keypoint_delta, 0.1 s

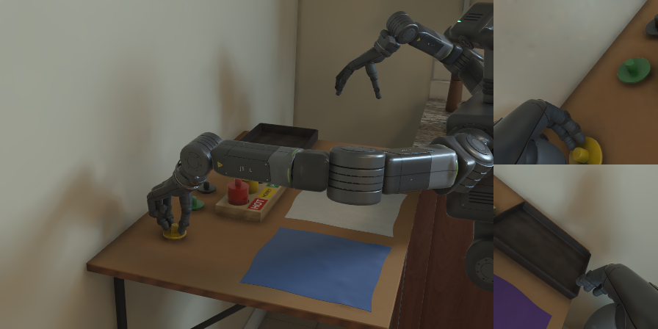R 335 448 1748, 0 100 0, -94 0 34, 96, tips 15 -12 123, 21 106 124, 4 106 125, -13 107 122, -28 104 102. L -149 605 1187, 0 100 0, 77 0 -64, 23, tips 15 -28 124, 23 -65 125, 6 -66 125, -10 -40 66, -22 -40 59. Base. Camera 1531, 0 36 93, 100 -1 0

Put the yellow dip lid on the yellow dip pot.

R500500500 L500500500494500504505500495t500496500i500504500m500504500r500500500l500500500
